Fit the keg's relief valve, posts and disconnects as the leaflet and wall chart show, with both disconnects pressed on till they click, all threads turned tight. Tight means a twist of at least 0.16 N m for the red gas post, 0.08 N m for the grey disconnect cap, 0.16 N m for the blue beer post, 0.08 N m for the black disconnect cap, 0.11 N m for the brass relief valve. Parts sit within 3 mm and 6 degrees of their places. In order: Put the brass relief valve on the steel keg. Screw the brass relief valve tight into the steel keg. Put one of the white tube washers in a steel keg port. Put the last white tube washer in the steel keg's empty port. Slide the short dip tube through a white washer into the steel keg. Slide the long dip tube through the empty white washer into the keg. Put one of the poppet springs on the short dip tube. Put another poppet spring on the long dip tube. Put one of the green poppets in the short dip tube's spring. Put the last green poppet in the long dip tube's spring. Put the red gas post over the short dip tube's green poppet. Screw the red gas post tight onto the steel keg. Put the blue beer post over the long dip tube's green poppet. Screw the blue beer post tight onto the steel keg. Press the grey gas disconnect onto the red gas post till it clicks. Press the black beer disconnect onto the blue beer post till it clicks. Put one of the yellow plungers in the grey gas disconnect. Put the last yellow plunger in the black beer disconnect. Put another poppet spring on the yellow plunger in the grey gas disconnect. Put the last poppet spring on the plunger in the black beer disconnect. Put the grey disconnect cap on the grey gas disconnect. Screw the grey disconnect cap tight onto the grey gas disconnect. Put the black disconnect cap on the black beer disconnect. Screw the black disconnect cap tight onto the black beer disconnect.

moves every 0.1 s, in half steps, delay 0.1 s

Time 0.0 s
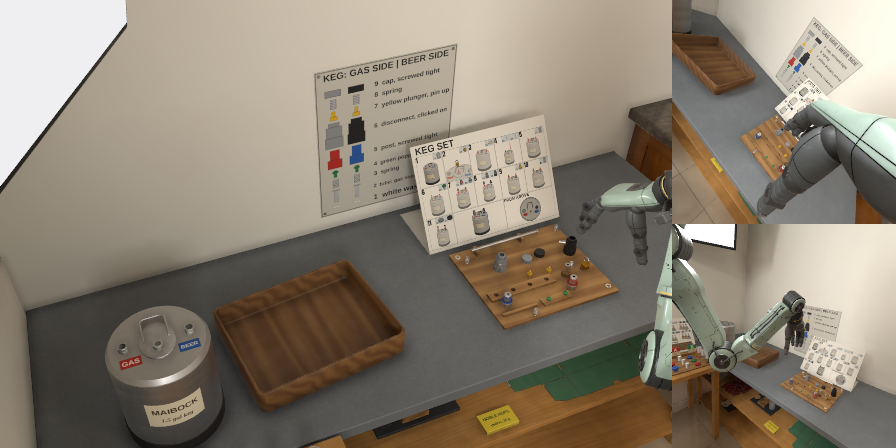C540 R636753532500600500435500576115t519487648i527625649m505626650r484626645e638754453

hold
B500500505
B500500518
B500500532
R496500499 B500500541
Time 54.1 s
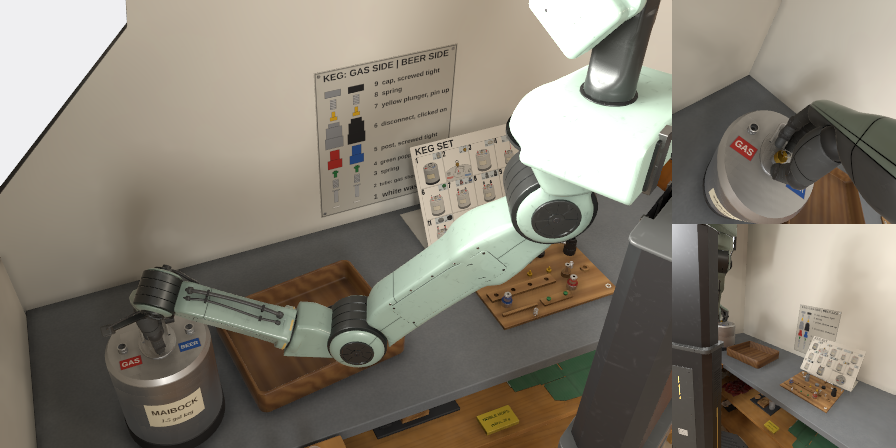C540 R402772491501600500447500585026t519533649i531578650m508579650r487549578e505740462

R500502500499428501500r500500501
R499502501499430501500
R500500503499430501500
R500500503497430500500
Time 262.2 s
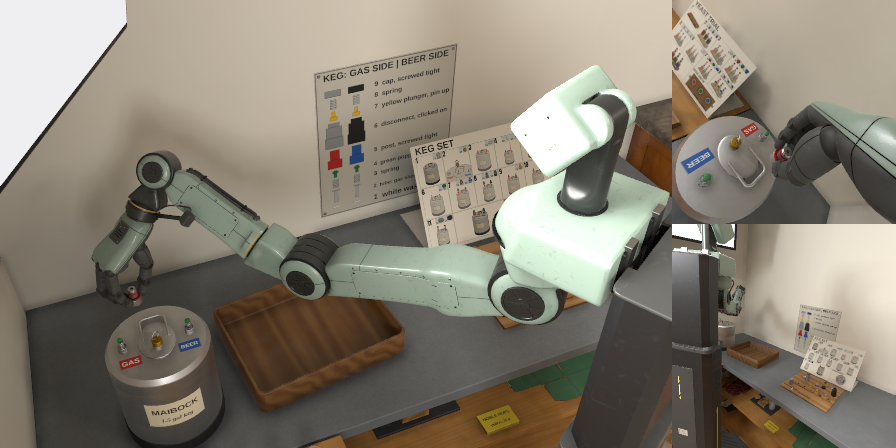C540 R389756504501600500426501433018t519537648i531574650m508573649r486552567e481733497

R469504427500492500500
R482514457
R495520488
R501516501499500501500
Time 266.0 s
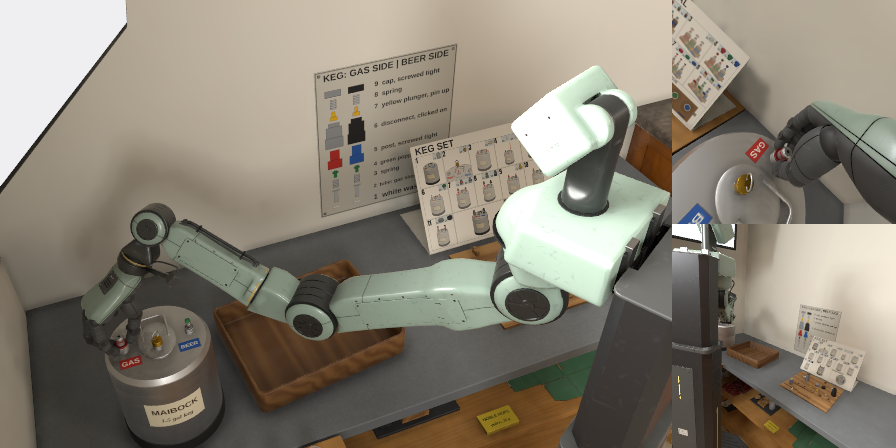C540 R384773490500600500411500455018t518537648i531573650m508573649r486552567e484752483

R500506500500574500500
R500504500500580500500
R500504500501582499500
R500504500501584499500
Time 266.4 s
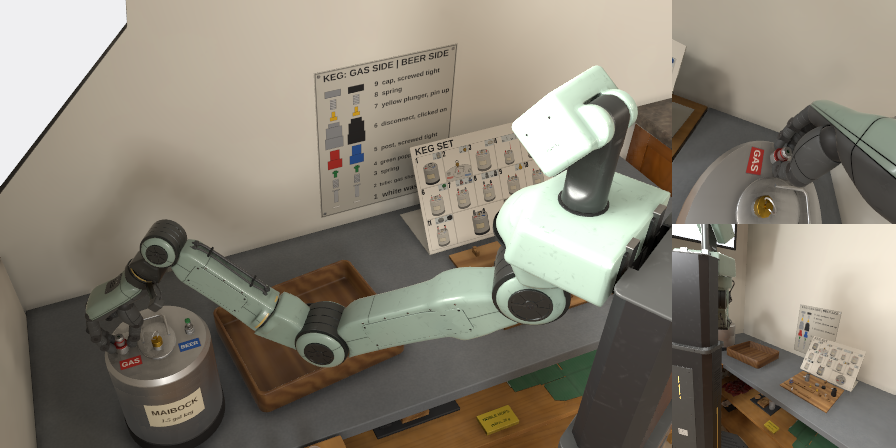C540 R384773490500600499400500503017t518537649i531573650m508573649r486552567e486759477

R500504500503584500500
R500504500503584500500
R499504501501582499500
R499504501501580499500
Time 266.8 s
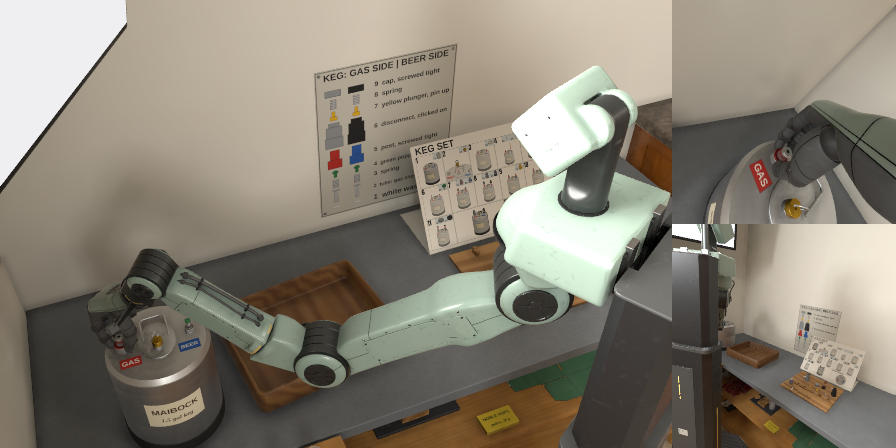C540 R384773490499600499422500562017t518537649i531573650m508573649r486552567e485759466

R499504501503578497500t504513497i498491497m500497499
R499504501503566497500
R500504500503550500500
R500502500501542499500
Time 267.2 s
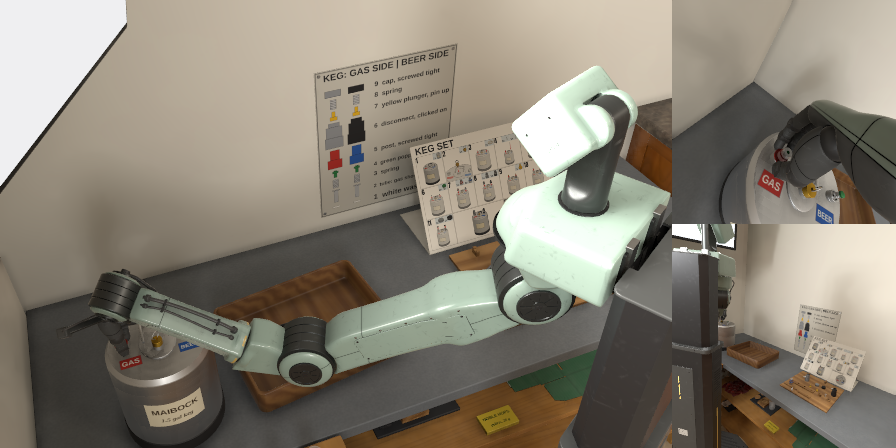C540 R384773490500600499468501595018t518536649i531572650m508573649r486552567e478748460

R499504501501540499500
R499504501500538500500
R500502500500532500500t503508498i499496498m500499499
R500502500500520500500t500501500i500499500m500499500
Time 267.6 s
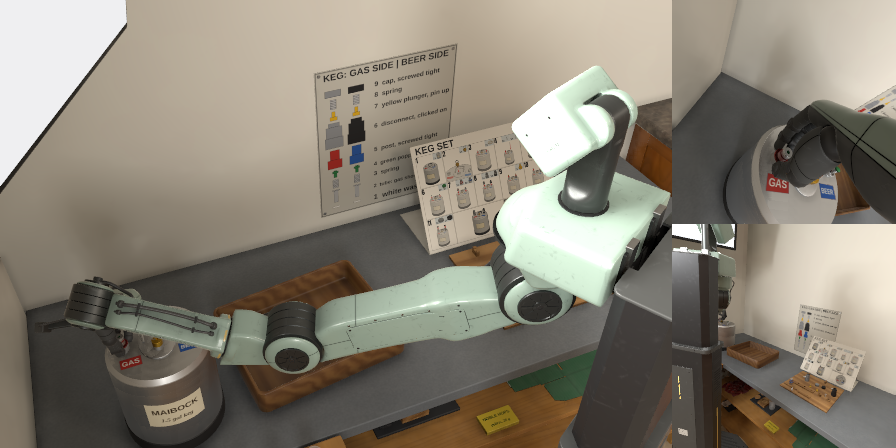C540 R384773490500600500498500600018t518536649i531572650m508572649r486552567e473735458

R500500500500508500500t500499500i500501500m500501500
hold
R499500499500494500500t500499500i500501500m500501500
R499500499500478500500i500501500m500502500
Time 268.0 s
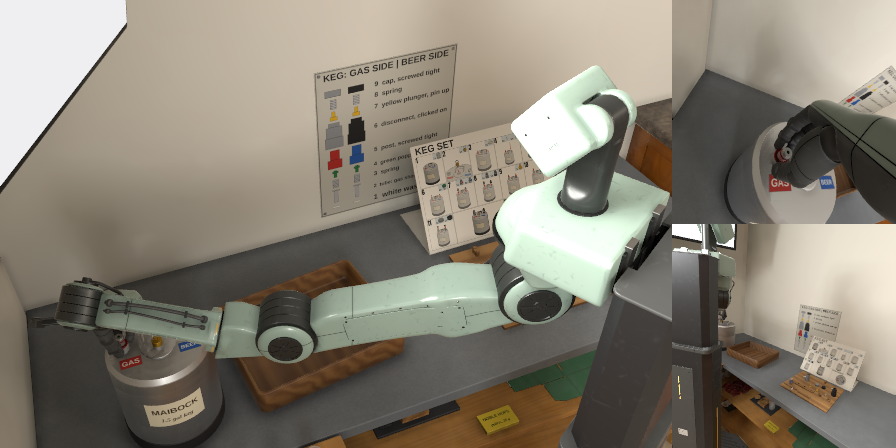C540 R384773490500600500508500600021t518534649i531574650m508574649r486552567e471730457

R500500500500468500500t501496500i500505500m500505500
R501500501500464500500i499507500m500507500r500498505
R500500500500464500500t501498500i499505500m500505500r500499506
R500500500500460500500i500502500r500499506
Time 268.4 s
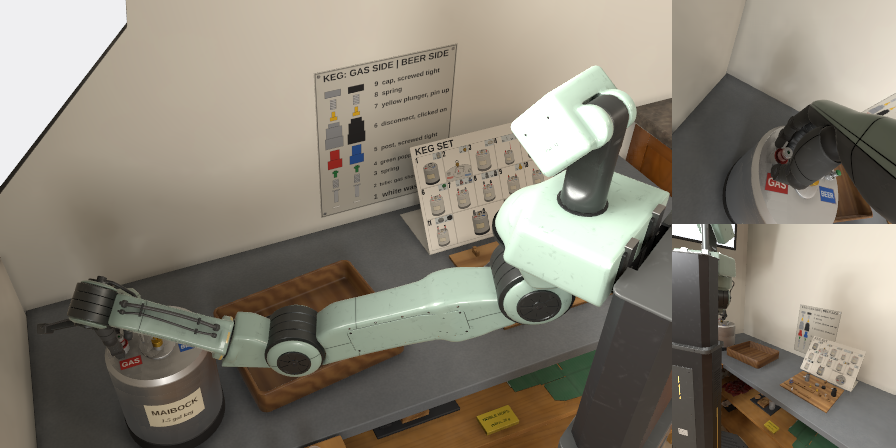C540 R384773490500600500483500598031t518530649i531580650m508580649r487550570e476744458

R500500500500446500500t501501500r500499507
R501502501500432500500
R501500501500426500500r500499504
R501500501499422501500r500499502
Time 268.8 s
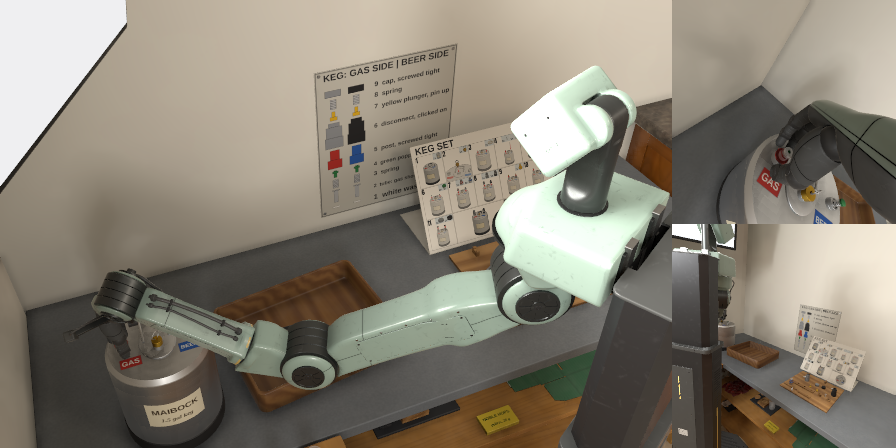C540 R384774490500600500447500585031t519531649i531581650m508581649r487549577e481754461

R500500503497418500500
R499500501497418500500
R500500500497418500500
R500500500497420500500
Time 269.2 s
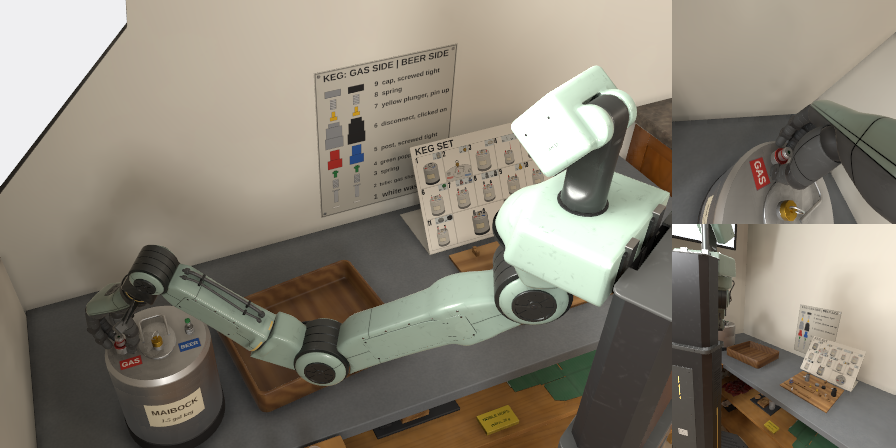C540 R384774490501600501405500531031t519531649i531581650m508581649r487548579e486760472

R500498503497422500500
R500498503497422500500
R500500500497424500500
R500500500497428500500
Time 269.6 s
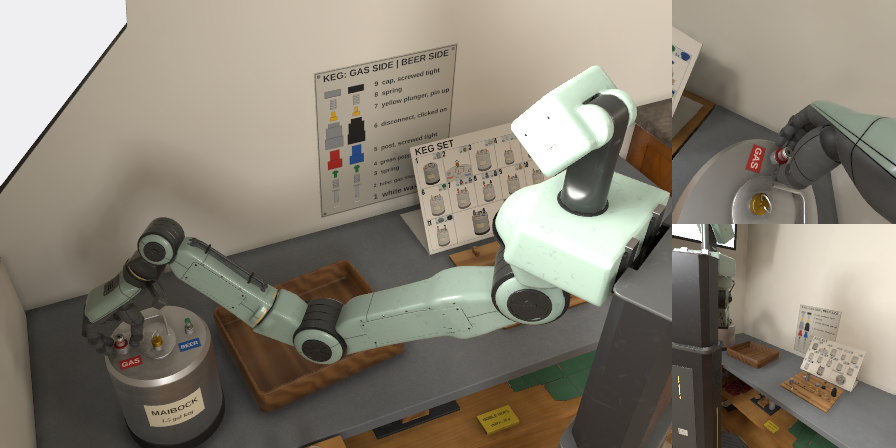C540 R384774490500600501404501471031t519531649i531581650m508581649r487548579e484753482

R501498501497442500500
R500498500497456500500
R500498500497460500500
R500498500499462499500
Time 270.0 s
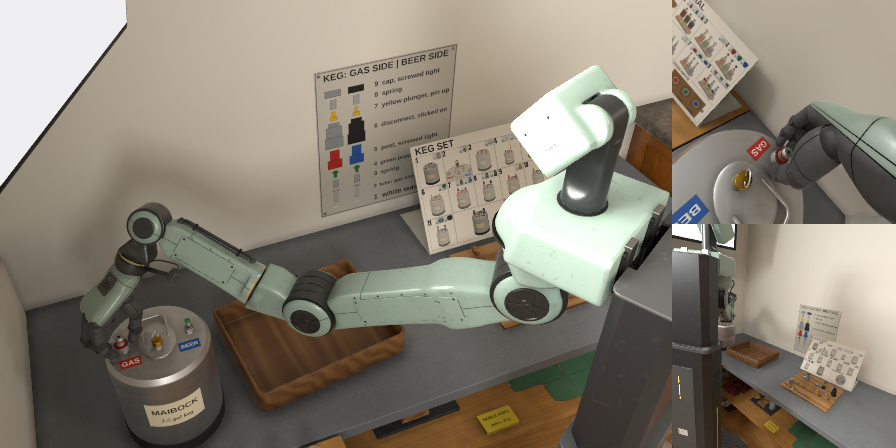C540 R384774490500600501423500436031t519531649i531581650m508581649r487548579e481744486

R501500501499466499500t500504500i500497500m500498501
R501500501500480500500t500506500i500495500m500496501
R500498500500492500500t500506500m500495500
Rt500505500i500495500m500494500
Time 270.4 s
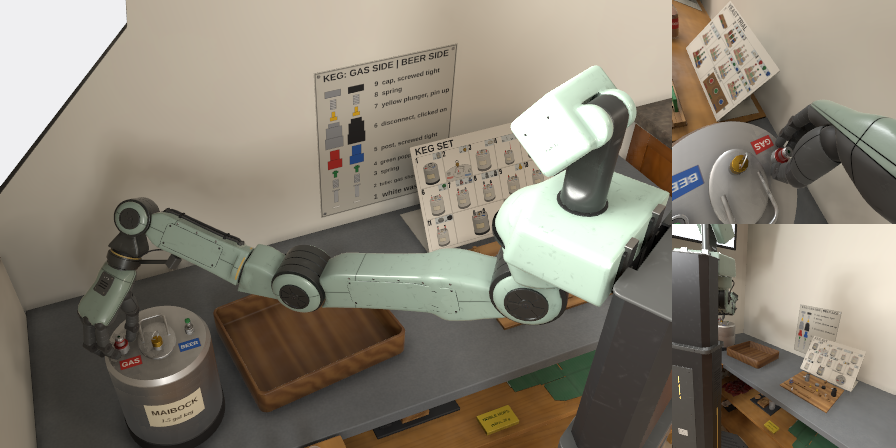C540 R384774490500600500440500420025t519534649i531578650m508579650r487548579e477732489

Rt500500499i500495500m500494500
Rt500500499i500498500m500495500
Rt501507498m500499498
R501500501500506500500t501514497i499497499m500498498r500501497
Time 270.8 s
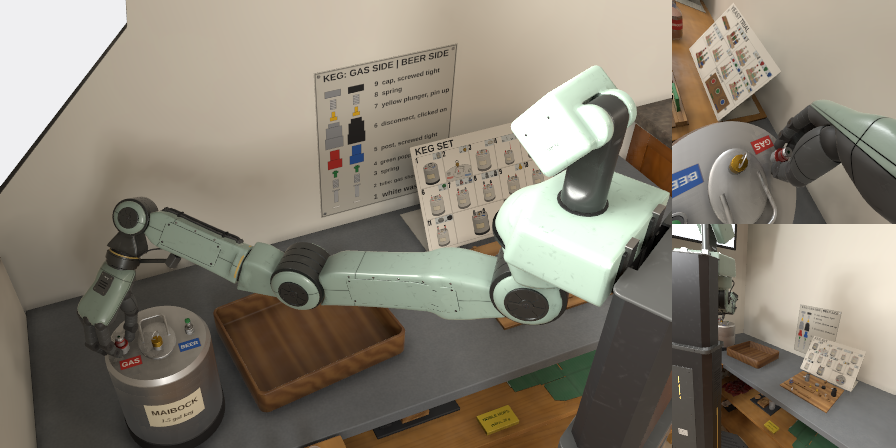C540 R384773490500600500441500419020t519534649i531574650m508574651r487548579e477731489

R501500501500522500500t502519495i499495498m500496497r500500496
R500500500500534500500t502516496i499494498m500494498
R499500499500540500500r500500497
R499500499500540500500r500500497
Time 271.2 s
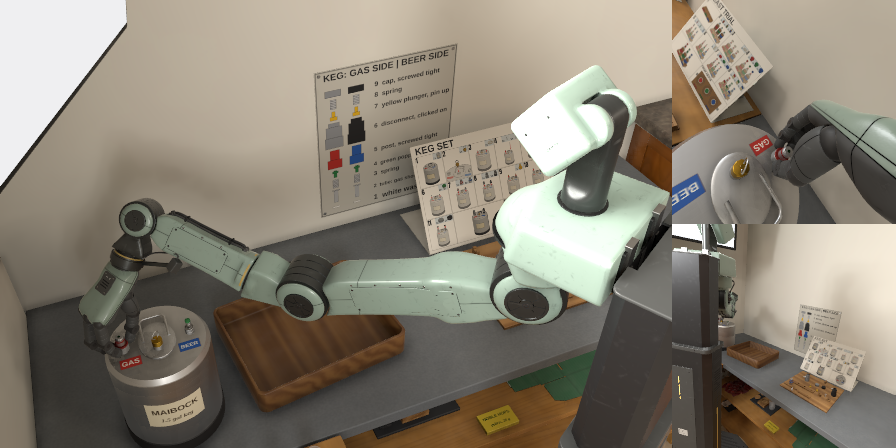C540 R384774490501600500427500432018t519538649i531575650m508575650r487548575e481743487

R499500499500548500500r500500497
R499500499501564501500r500501497
R499500499501574501500t501515496r500501497
R499500499500576500500
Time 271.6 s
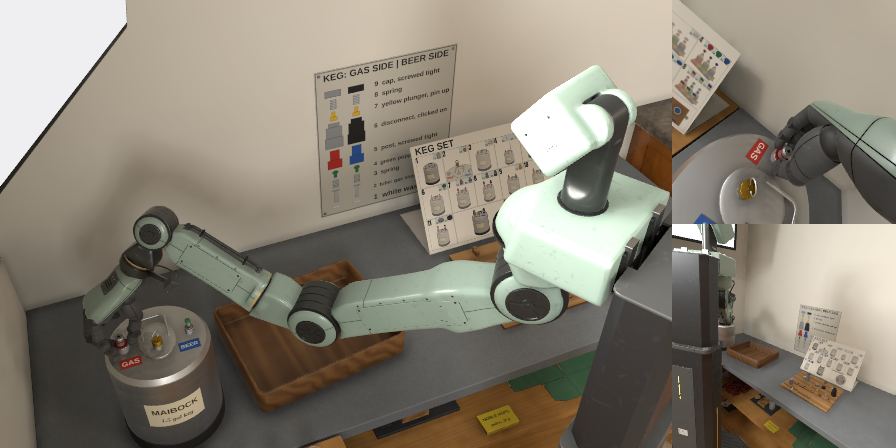C540 R384773490500600500408500462018t520538649i531574650m508574650r487549572e484753483

R499500499500578500500i498494498r500501497
R497500500501580499500
R497500500501580499500
R497500500503582500500m500494497r500502499
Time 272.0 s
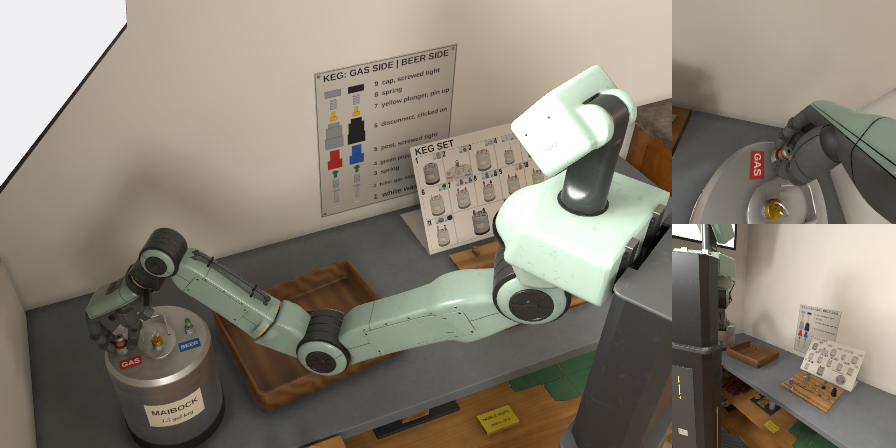C540 R384773490500600499402500521018t519537649i531574650m508574650r487550568e487760473

R497500500503582500500
R499500501501582499500
R499500501503580497500
R499498501504576498500
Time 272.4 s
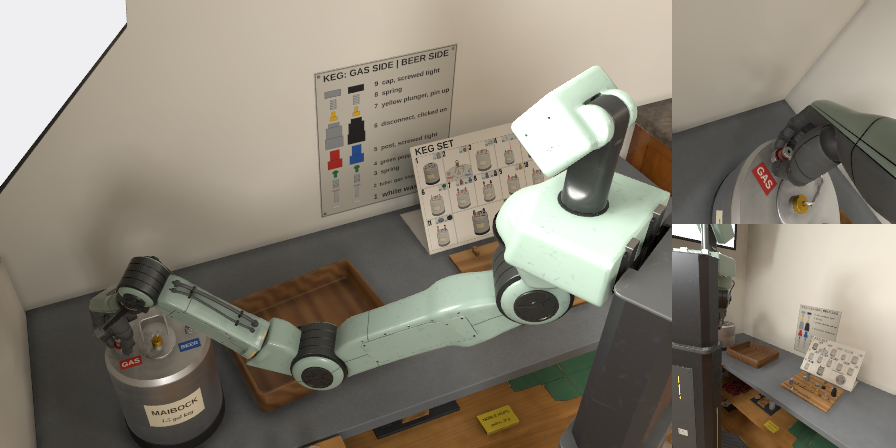C540 R384774490500600498439501579018t519537649i531574650m508574649r487552567e481754462

R499498501503566500500
R499498501501552499500
R500498503501544499500
R500498503501540499500
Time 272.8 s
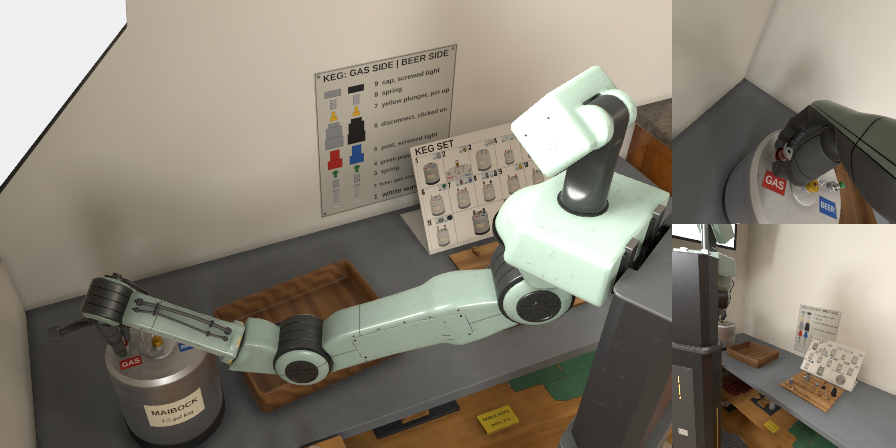C540 R384774490499600499477501597018t519537649i531574650m508574649r487552567e476745459

R500498503501538499500t502511497i499495498m500495498
R501498501501526499500t501504499i500498499m500498499
R501500501501514499500t500499500i500501500m500501500
hold
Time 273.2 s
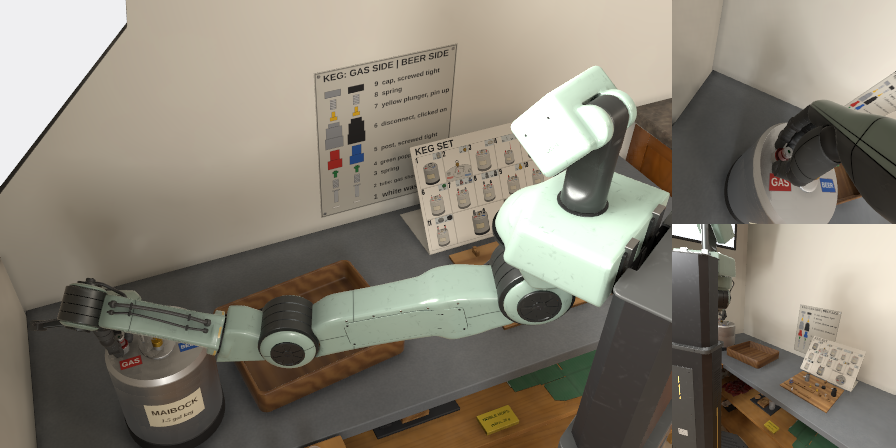C540 R384774490500600500504500600019t519537649i531574649m508575649r487552567e472732457

R501498501500498500500i500501500m500501500
R500500500500482500500t500500499i500501500m500501500
R499500501500468500500t500498500i500503500m500503500
R501500501500464500500t500495500i500505500m500505500r500498503
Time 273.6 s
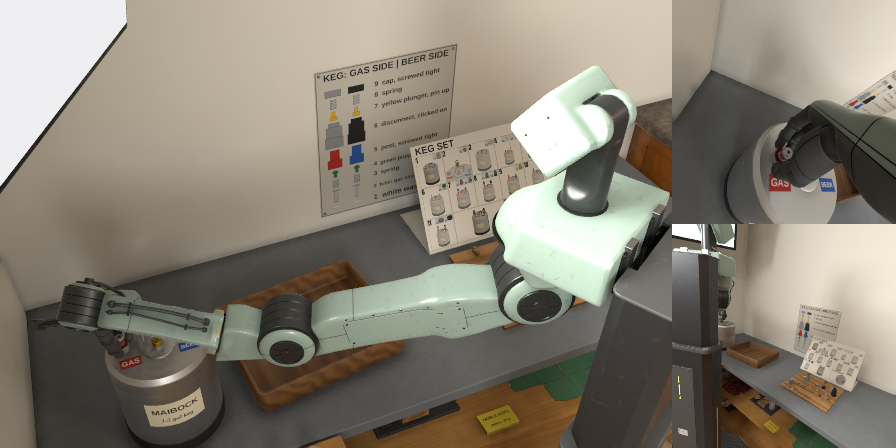C540 R384773490500600500501500600022t518535649i531576650m508576649r487552567e472734457

R503500500500462500500t501495500i500504500r500497507
R500502500500458500500t501498500m500502500r500497508
R500502500500444500500r500499507
R500500500499432499500t500501500r500500505
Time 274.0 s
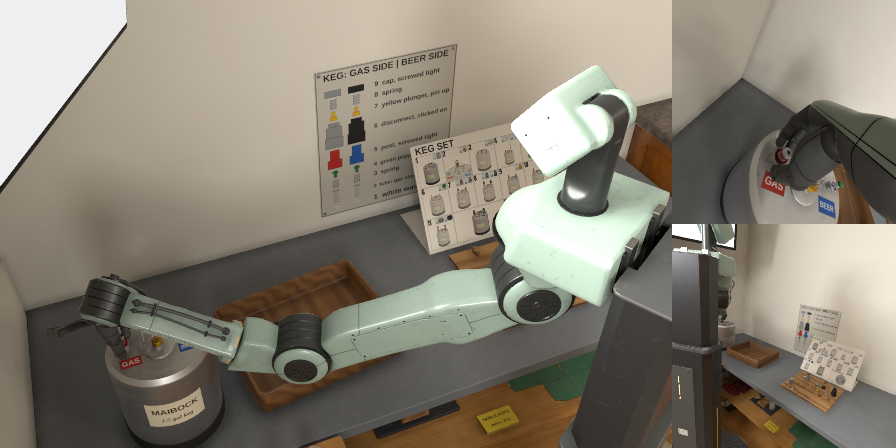C540 R384774490500600500471500596031t519530649i531580650m508581649r487549574e477747459

R501500501497426500500t500501500
R501500501499420501500r500500502
R501500501499418501500
R499500501497418500500
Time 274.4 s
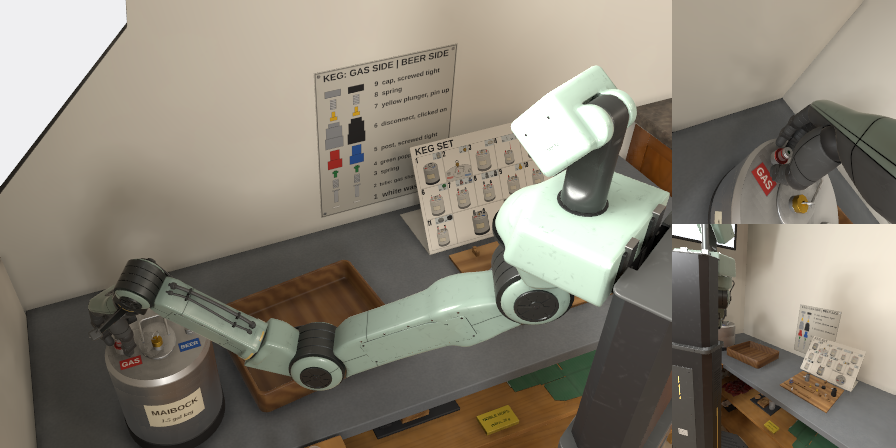C540 R384774490500600501419500558030t519531649i531581650m508581649r487549579e485760467

R499500501497420500500
R501500501497420500500
R501500501497418500500
R499498501497420500500
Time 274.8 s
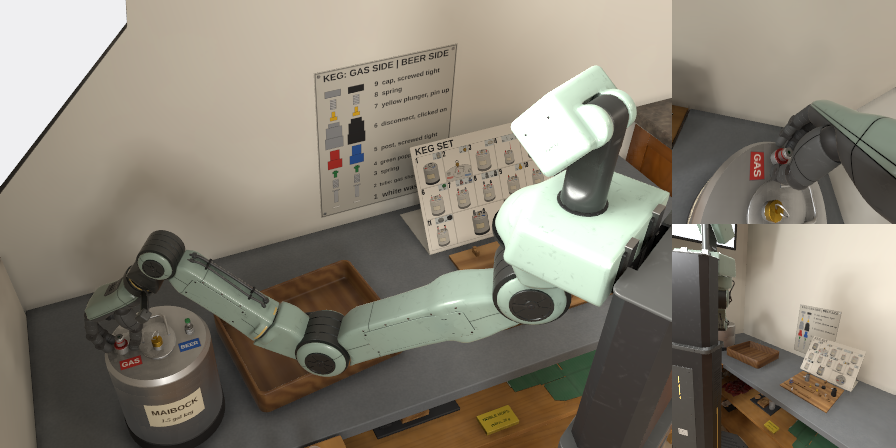C540 R384774490501600501400501499030t519531649i531581650m508581649r487549579e486758478

R500500500497424500500
R500500500497430500500
R501498501497444500500
R500498500497456500500
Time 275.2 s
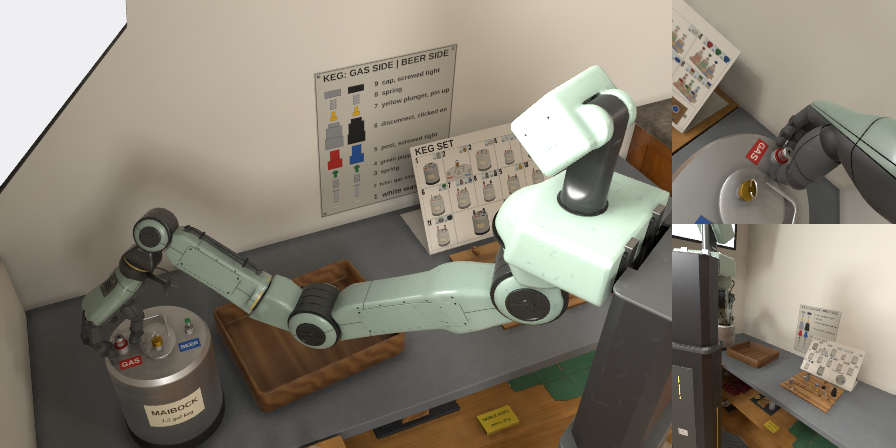C540 R384774490500600501416501446030t519531649i531581650m508581649r487549579e482747485

R500500500499460499500
R500498500499460499500
R500498500497468500500t500504500i500497500m500497500
R500498500499482501500t500505500i500496500m500496500
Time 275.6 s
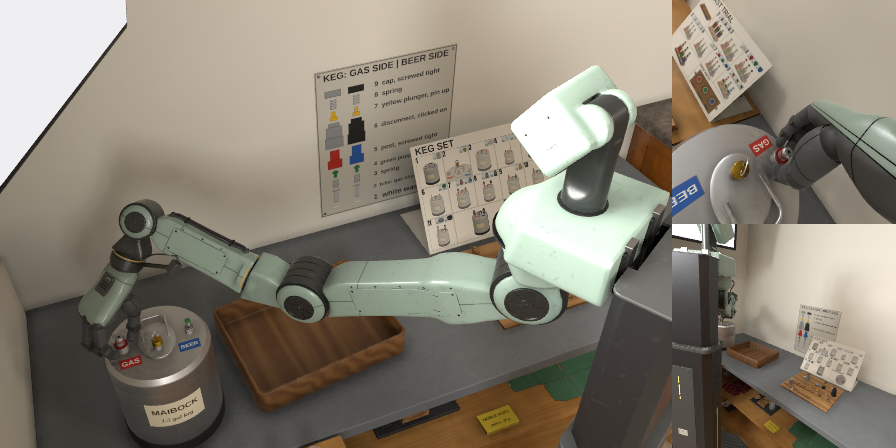C540 R384774490500600500437500422030t519531649i531580650m508581649r487549579e478733489

R501498501500494500500t500505500i500496500m500496500
Rt500500499i500496500m500496500
R500500500500510500500t500499500i500496500m500496500
R499500499500526500500i500496500m500499500
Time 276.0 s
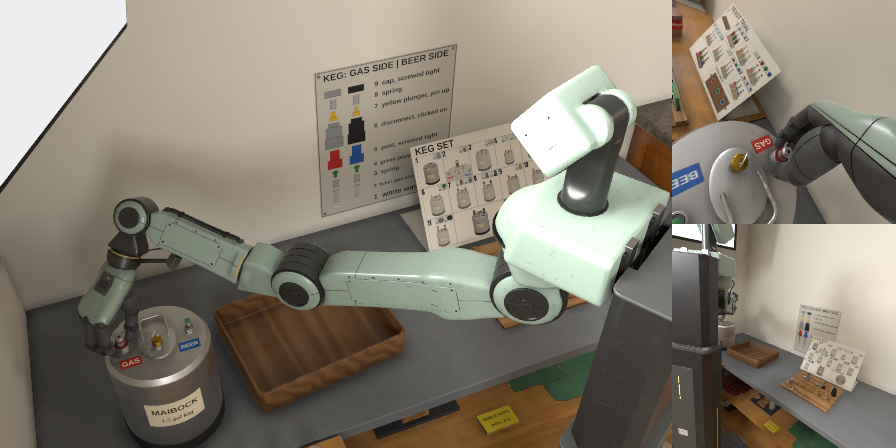C540 R384773490500600500441500419022t519535649i531576650m508576650r487549579e477731489

R500502500500536500500t500503500i499500500
R501500501500540500500t501509498i499498499m500497499r500500498
R500500500500540500500t502514496i499495498m500495498r500500496
R499502499500552500500i499493498m500494498
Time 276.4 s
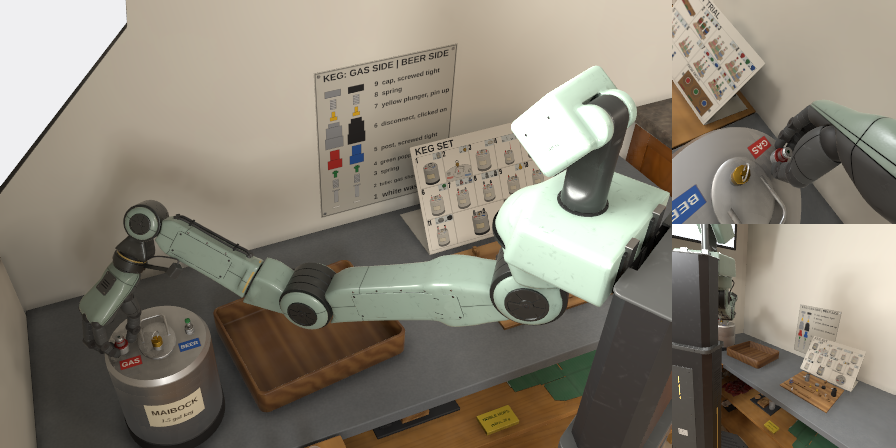C540 R384773490500600500421500439020t519536648i531575650m508575650r487549578e482746486

R500500500501566499500t502513497i499492498m500494498r500500497
R500500497501574499500i499493498r500500497
R500500497500576500500r500500497
R500500500501578501500m499495498r500501497
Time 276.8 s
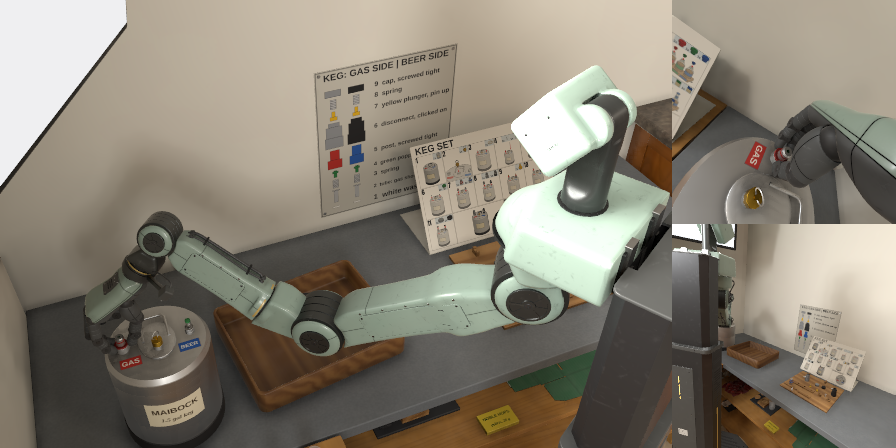C540 R384774490500600499401500486018t518536648i531574650m508574649r487549574e486758478

R500500500503580500500r500501497
R499500499501580499500
R499502499501582499500r500501497
R499500499501582499500
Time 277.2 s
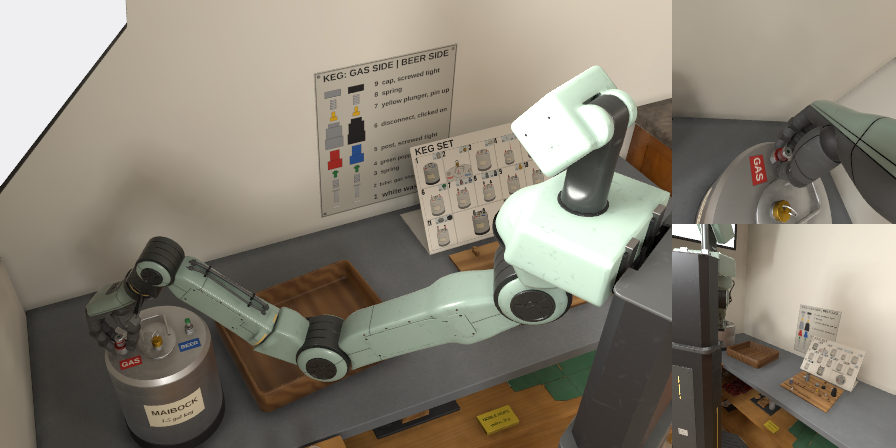C540 R384774490500600499411500546018t518537648i531574650m508573649r487550570e485760468

R499500499503580497500
R499500499503578497500t503513496r500501499
R500500500503574500500
R500500500503562500500
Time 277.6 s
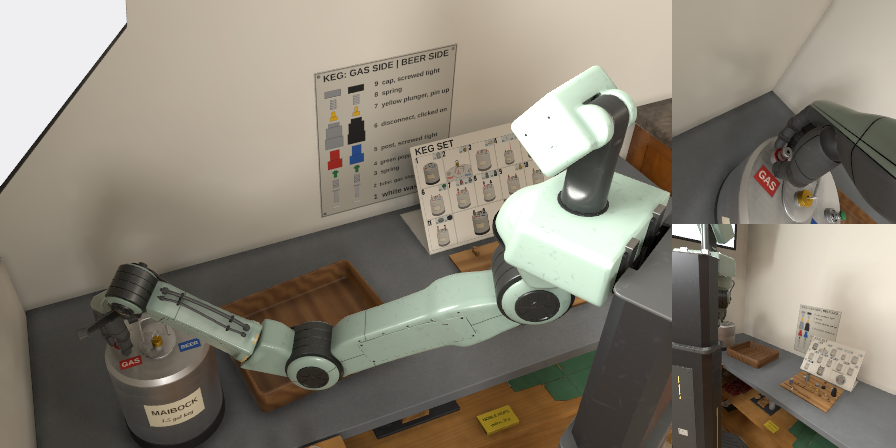C540 R384774490500600499448501585018t518537648i531574650m508573649r487551568e481754462

R500500500503550497500
R499500501501542499500
R499500501501540499500
R499500501500536497500t503509498i499496499m500497499
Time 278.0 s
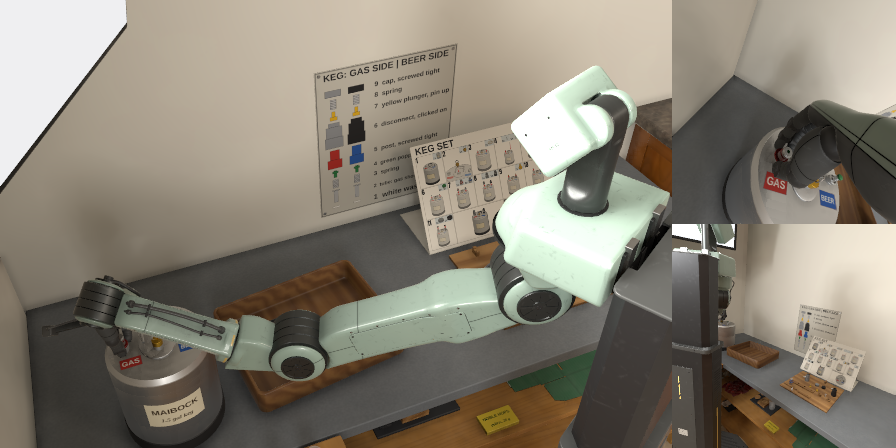C540 R384774490499600500487500599018t518536648i531573650m508573649r487552568e475741458

R500500500499524499500t501502500i500499500m500499500
R500500500500510500500t501500500i500501500m500501500
Rt500499500i500501500
R500500500500496500500i500501500m500501500
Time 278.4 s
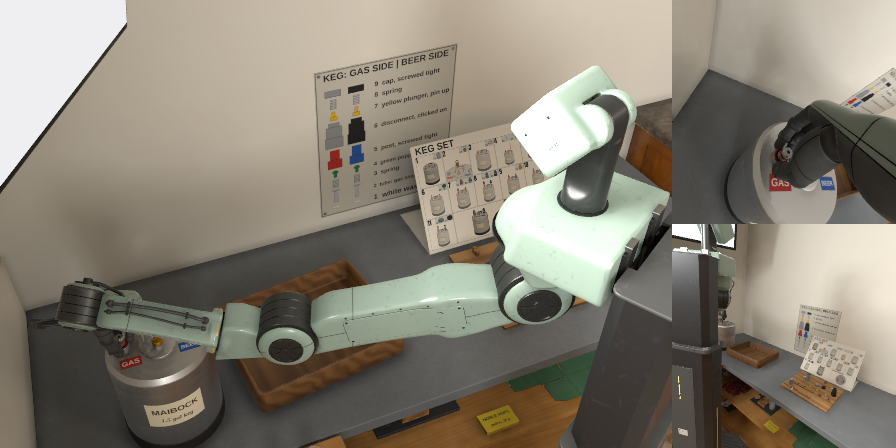C540 R384774490500600500506500600020t518535648i531575650m508574649r487552568e471730457

R500500500500480500500t500499500i500501500m500501500
R500500500500466500500t501497500i500504500m500504500
R501502501500462500500t501496500m500504500
R501500501500462500500t500498500m500504500r500500501
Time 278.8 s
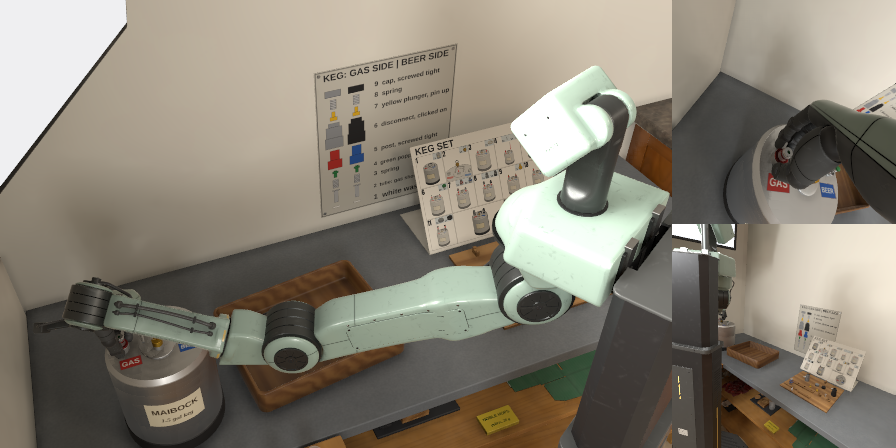C540 R384774490500600500492500600024t518533648i531576650m508576649r487552568e474738458

R500500500500456500500t501500500i500502500r500498505
R500500500500442500500r500499506
R500502500500430500500m500501500r500499506
R501500501499424501500r500499506
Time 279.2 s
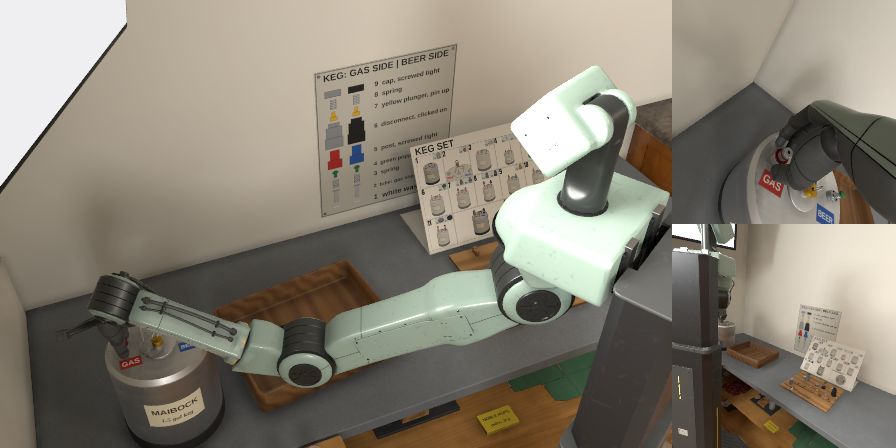C540 R384774490500600500450500587029t519532648i531580650m508580649r487550573e481754462

R501500501497420500500r500498505
R500500503497420500500r500499504
R499500501499420501500
R500500500499418501500
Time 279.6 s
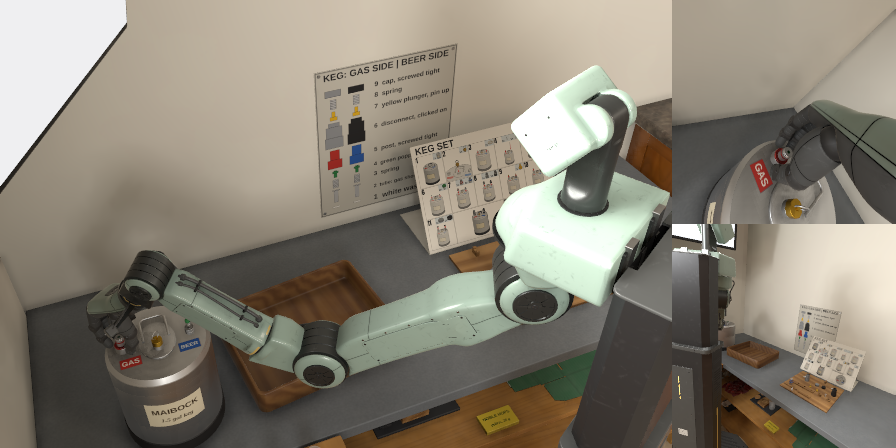C540 R384774490501600501409500542030t519532648i531580650m508580649r487548579e486761470

R501500501497418500500
R500500503497420500500
R499500501497422500500
R500500500497424500500
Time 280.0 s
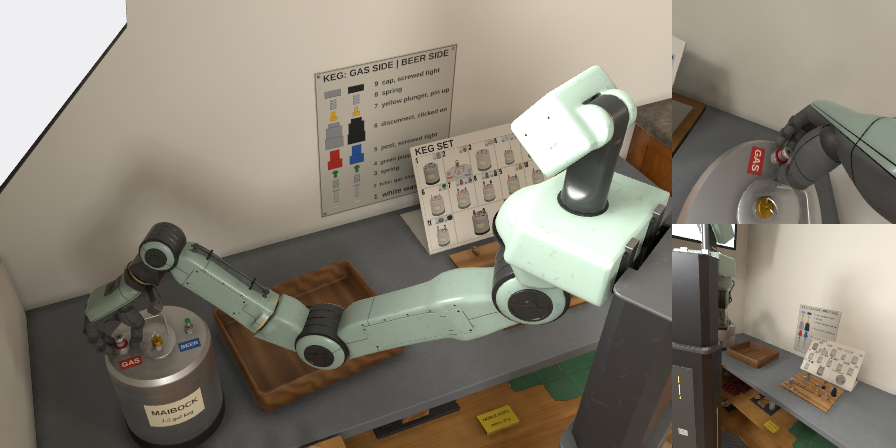C540 R384774490500600501401500488030t519532648i531580650m508580649r487549580e486758478

R500498500497432500500
R501498501497446500500
R501498501499458499500
R501500501499462499500
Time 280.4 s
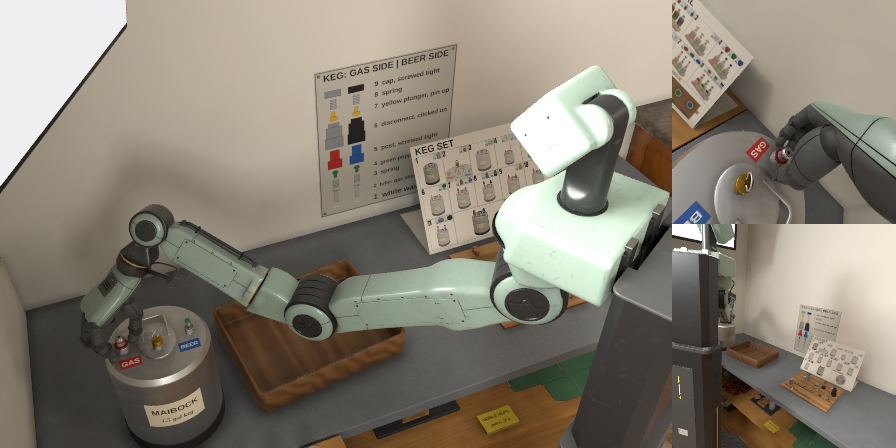C540 R384774490499600501420500440030t519532648i531580650m508581649r487549580e482746486

R500500500499462499500
R500498500499470499500t500504500i500496500m501497500
R500498500500484500500i500495500m501496500
R500498500500494500500t500504500i500495500m500496500
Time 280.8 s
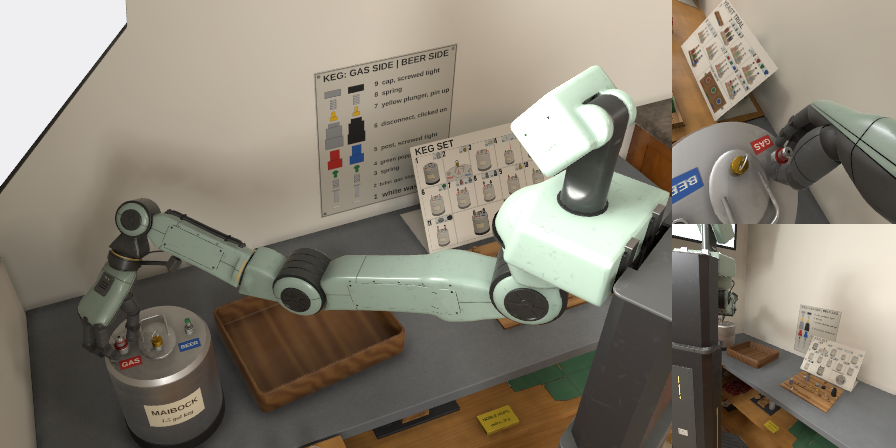C540 R384774490500600500439500421028t519533648i531579650m508580649r487549580e478733489

Rt500504500i500495500m500496500
Rt500499500i500495500m500496500
R500500500i499500500m500496500
Rt500503499i499498499m499500500
